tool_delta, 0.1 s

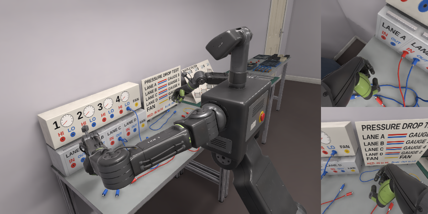R 56 552 1252, -47 81 -35, -49 10 87, 4, tips 18 33 106, 18 61 108, 6 43 74, -10 40 67, -21 39 60. L -317 656 816, 38 74 56, 80 -56 21, 4, tips 18 -33 105, 18 -61 107, 6 -43 73, -10 -40 65, -21 -39 59. Base. Camera 738, -3 42 91, 100 6 0

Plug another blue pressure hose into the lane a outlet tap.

R500500500t500500500i500500500m500500500r500500500l500500500 L483504494493480527497t500500500i500502500m500500500r500500500l501500500 B500500500
